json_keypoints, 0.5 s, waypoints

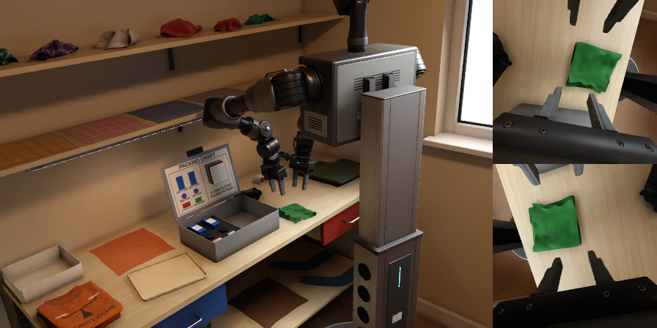R 446 -36 880, -6 22 -97, 98 21 -2, 47. L 425 92 900, 0 -18 -98, -99 -17 3, 46. Base. Camera -1119 1072 1746, 82 -44 -36, -50 -86 -7
{"right": {"points": [453.8, -61.8, 996.7, 413.7, -42.9, 880.3, 479.0, -29.1, 879.2]}, "left": {"points": [424.5, 113.6, 1018.4, 392.1, 86.3, 901.4, 457.1, 97.4, 899.4]}, "base": [0.0, 0.0, 0.000]}

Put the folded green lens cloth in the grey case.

{"right": {"points": [454.1, -59.6, 996.1, 414.1, -39.4, 879.9, 479.9, -28.2, 878.3]}, "left": {"points": [425.3, 110.2, 1017.1, 393.9, 81.6, 900.1, 458.9, 92.7, 898.5]}}
